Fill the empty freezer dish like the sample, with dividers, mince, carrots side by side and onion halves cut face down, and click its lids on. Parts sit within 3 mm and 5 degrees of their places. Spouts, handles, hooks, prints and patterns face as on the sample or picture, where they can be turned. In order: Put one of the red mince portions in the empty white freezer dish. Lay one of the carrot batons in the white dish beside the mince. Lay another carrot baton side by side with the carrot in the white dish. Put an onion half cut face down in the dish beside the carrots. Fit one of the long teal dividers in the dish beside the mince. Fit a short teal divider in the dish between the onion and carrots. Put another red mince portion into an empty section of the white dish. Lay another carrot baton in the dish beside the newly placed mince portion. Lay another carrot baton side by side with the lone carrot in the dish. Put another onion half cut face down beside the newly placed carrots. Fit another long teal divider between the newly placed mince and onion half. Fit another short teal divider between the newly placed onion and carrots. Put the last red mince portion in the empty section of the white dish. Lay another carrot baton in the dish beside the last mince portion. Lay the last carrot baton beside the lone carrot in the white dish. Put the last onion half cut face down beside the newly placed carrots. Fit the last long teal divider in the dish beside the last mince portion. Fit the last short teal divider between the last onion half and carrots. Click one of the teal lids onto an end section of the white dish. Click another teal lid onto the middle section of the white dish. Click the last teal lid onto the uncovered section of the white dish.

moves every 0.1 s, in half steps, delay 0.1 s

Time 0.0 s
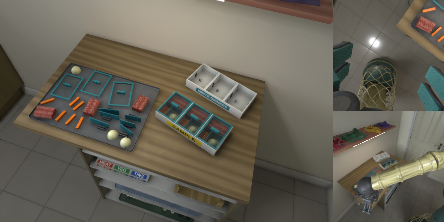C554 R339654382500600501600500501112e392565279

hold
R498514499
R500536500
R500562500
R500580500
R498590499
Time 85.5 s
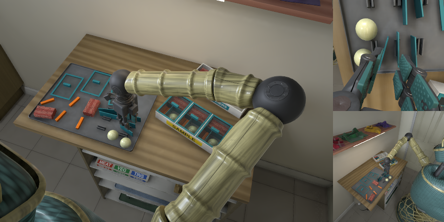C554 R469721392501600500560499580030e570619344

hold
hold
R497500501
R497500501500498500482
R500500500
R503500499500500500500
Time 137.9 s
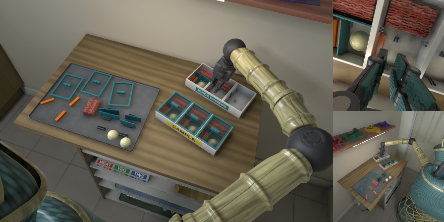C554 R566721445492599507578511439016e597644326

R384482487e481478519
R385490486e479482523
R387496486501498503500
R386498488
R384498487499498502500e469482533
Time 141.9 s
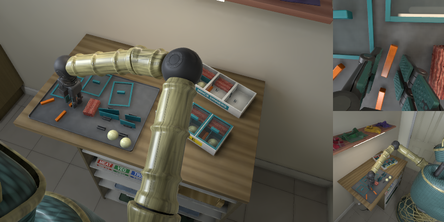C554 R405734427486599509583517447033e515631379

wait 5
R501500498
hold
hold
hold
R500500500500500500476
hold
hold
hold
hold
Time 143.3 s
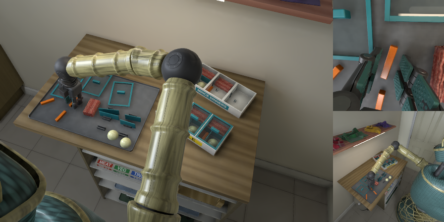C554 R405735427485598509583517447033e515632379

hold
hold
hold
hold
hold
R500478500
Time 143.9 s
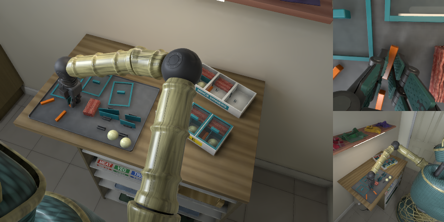C554 R405735427485598509583517447012e515632379

R503456499
R517436502e523470483
R537430504e539472478
R566436508500502500500e562474470
R590448510e580482466
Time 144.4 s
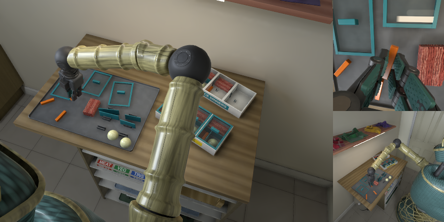C554 R410721428485598510583518447012e520626376

R603466512e587492465
R609478513498502499500e585498464
R611490514e584504463
R612494515e583506461
R613498514500502500500e581510460
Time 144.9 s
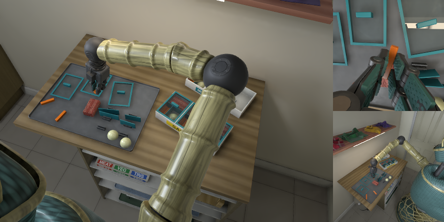C554 R439714431485598510582518445012e542624366

R613500514e576512460
R612500515501502498500e573512458
R611500514501502498500e568514457
R611500514e567516457
R611500514500502500500e562518456
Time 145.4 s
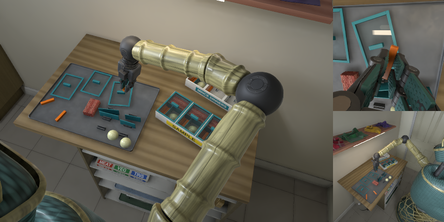C554 R469714435485598510581518444012e563627355

R611500514e558518456
R611498514499502497500e553518456
R611498513499502497500e551518457
R611500513501502498500e548518458
R611500514500502500500e545518459
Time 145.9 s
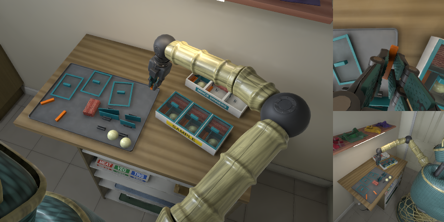C554 R497714439486598510580517443012e579633343

R611500514500502500500e540518460
R611498514e536518463
R609498513501502498500e532518465
R611500514e531520469
R612504515501504498500e527520471
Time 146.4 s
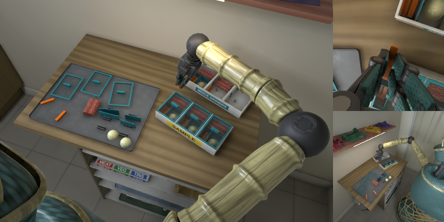C554 R530714443486598511579518441012e590638332

R611506514e524522477
R609510513
R596514511
R583518511501502498500
R561520510e509520496
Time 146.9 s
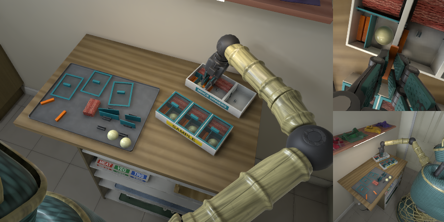C554 R559717447486598511578518440012e597643326

R540520506
R520514502500502500500
hold
hold
hold
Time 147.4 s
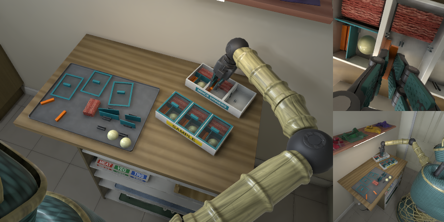C554 R567721448486598511577518439012e598647325

hold
hold
R497498501
hold
hold
hold
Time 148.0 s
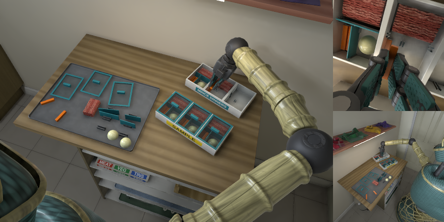C554 R566720448486598511577518439012e598646325

R497514501
R497530501
R497542501
R497544501
R497538501
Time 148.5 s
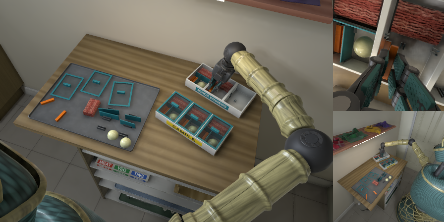C554 R566727448486598511577518439012e598648326

R498528499e503518504
R498518499
R500512500
hold
hold
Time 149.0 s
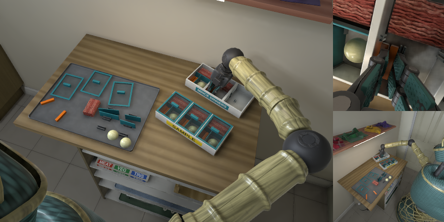C554 R566734448486598511577518439012e598651327

hold
R498498499500500500510
R498498499500500500504
hold
hold
hold
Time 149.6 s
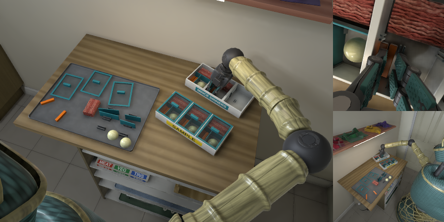C554 R566733448486598511577518439016e598651327

hold
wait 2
R501484498
R502466496
R504446493
R499440490498498499500
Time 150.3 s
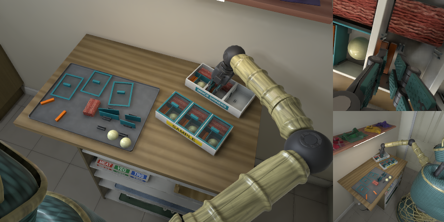C554 R566729448486598511577518439016e598650327

R474444481498490499500e503482486
R445458470499480497539
R431472463499470497500
R423482461499462497500
R422492460496460498500e497494501
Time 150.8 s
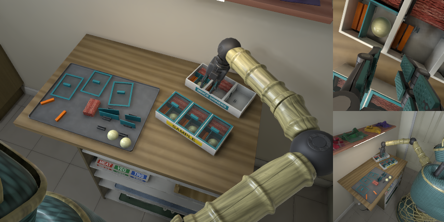C554 R556717441486599508587516453050e599644323

R422494460496460498500e495496504
R423496461499460497500e494494506
R423496461499460497500e493492508
R422498460499462497500e492494511
R422500460499462497500e491494513
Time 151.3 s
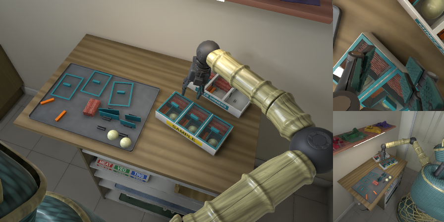C554 R535716430488599502599512488055e598642324

R424500459499460497500e488490514
R424500459498460499500e486492517
R422500460499460497500e484492521
R423500461499462497500e483492523
R425500462499462497500e480490524
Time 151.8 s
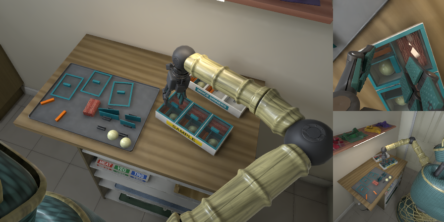C554 R514716419491600498596509525055e594640328

R424500459501460498500e478488524
R423498461501460498500e479492525
R422498460501462498500
R423500461501462498500
R423500461501460498500
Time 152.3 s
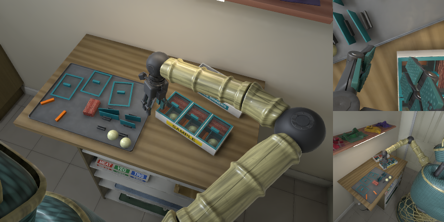C554 R494716408495600497582506558055e588637335

R424500459501460498500e471492532
R424502459501462498500e467496537
R425504462503462499500e464494537
R425504462503460499500e462492536
R422508460503460499500e458494539
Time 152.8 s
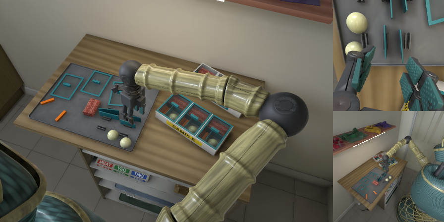C554 R474717398499600498555503583055e579633344

R425512462502462501500e456498540
R432516466502462501500e458500539
R445520470503462499500e463504535
R460522478503466499500e473512529
R471518487502474501500e482510520
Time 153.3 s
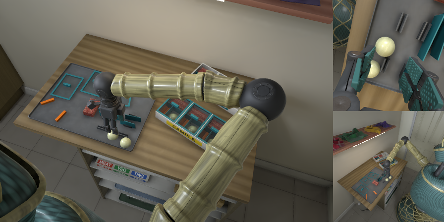C554 R456721388501600500522500598055e567633354

R486510492
hold
R498500499500500500500
hold
R500502500500500500493
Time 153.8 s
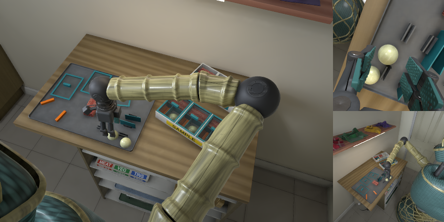C554 R453723387500600500514500599055e565634357

R499516502500504500500
R498530504500510500500
R498536504
R499534502e500520509
R498528499e500522509
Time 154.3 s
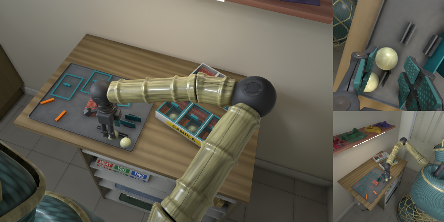C554 R453730388500600500518500598048e564635359

R500524500
R500518500
R500510500
hold
hold
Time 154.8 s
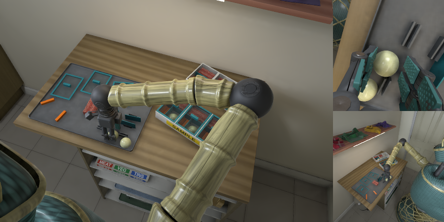C554 R453734388500600500518500598048e563639360

hold
R498500499500500500485
hold
hold
hold
hold
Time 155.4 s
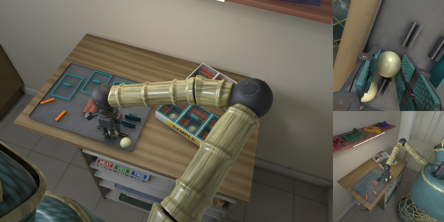C554 R453735388500600500518500598037e563639360

R500498500
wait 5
R501500498
hold
hold
hold
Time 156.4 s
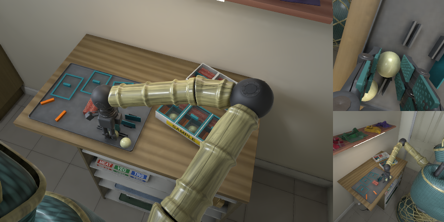C554 R453734387500600500518500598036e563639360

R500480500
R500456500e507480488
R505434503e511472479
R518426510e518468471
R547434523498502499500e538478459
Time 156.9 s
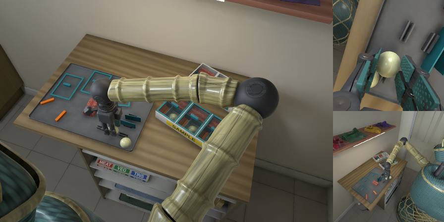C554 R454724388500600500518500598036e565635358

R576452536498506499500e553494452
R593468546498510499500e557504449
R597482548497512496500e550508454
R599490549497514496500e546512457
R599494549497516496500e542512459
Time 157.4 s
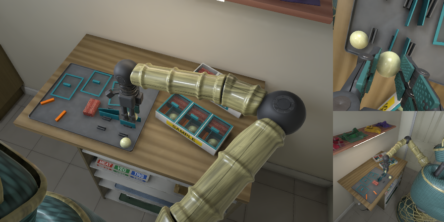C554 R476714399501600498526501597036e578633345

R600498547497516496500e535512464
R600500550496514495500e531514469
R600500550496514495500e530514471
R597500548497514496500e525514475
R597500548497516496500e520512479
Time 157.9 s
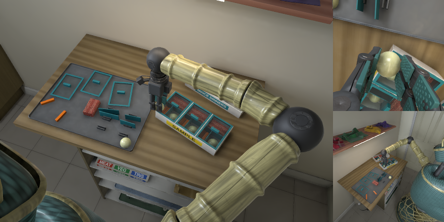C554 R503713412503600494539504592036e588638336

R599500549497516496500e516510484
R599500549497514496500e514512487
R599500549497514496500e509510491
R599500549497514496500e506512497
R598500551497514496500e504512500
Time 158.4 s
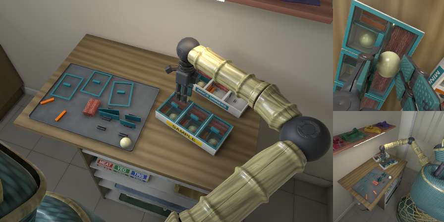C554 R531713425504599490551506586036e593641331

R599502549497516496500e500508504
R597504548497516496500e497510510
R598506551497514496500e492508514
R596510550497514496500e490510519
R587516545497516496500e489518524
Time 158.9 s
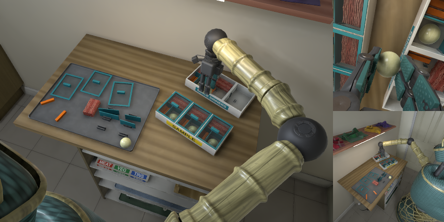C554 R558714438503599486563509577036e593644332

R573520537497514496500
R555522530497510496500
R535522519499506497500
R517512511
R504502505501502498500
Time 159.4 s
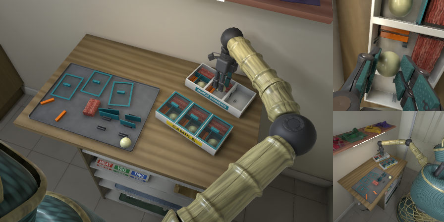C554 R574720446503599483570510570036e590648338

hold
hold
hold
hold
R496498500
hold
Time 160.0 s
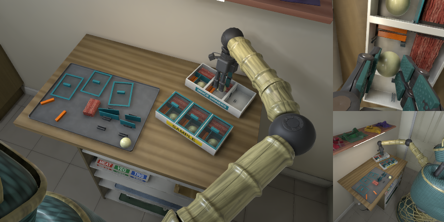C554 R574720446503599483571509570036e590648338

hold
hold
R499514497
R498530495
R500542491e508520498
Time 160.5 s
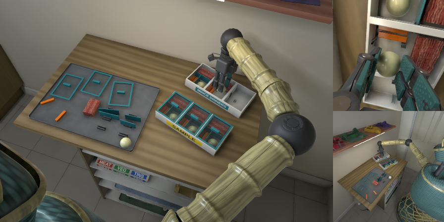C554 R573722446504599483571509570036e590648338

R500542491e508520498
R499536493e506516497
R500528496e504510497
R500518496e504508497
R499510497e503506499
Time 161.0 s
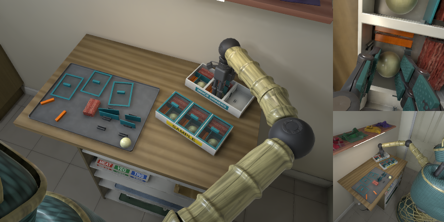C554 R574732444504599483571509570036e591653338

hold
hold
hold
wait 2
R501498498
hold
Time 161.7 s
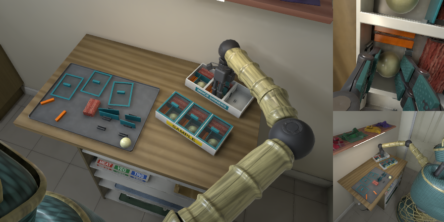C554 R574733444504599483571509570036e592653338

hold
hold
R497498501500498500504
hold
hold
hold
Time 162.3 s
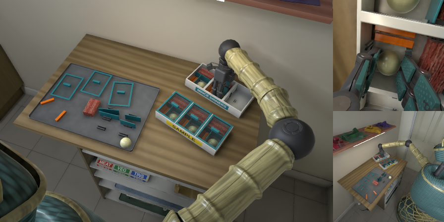C554 R574733444504599483570509571040e592653337

hold
hold
R499480502
R497458505
R487436507
R472432501e493476501
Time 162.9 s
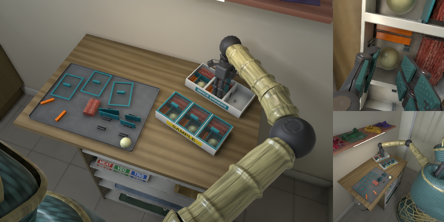C554 R574727445504599483570509571040e591651337

R443444492500498500500e495478497
R415466481500494500490e496478495
R400480475503490499500e496480498
R393488474504486500500e496484500
R393494474504482502500e493490505
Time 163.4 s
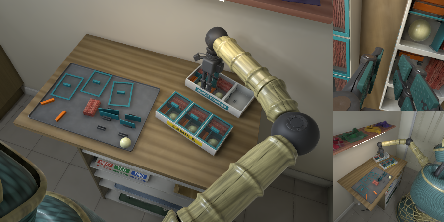C554 R555716441505599485566508574030e590645337

R393496474503482504500e491492509
R393498474503482504500e486488513
R395498475503484504500e482488516
R393500474503484504500e481490519
R393500474504482502500e479492523
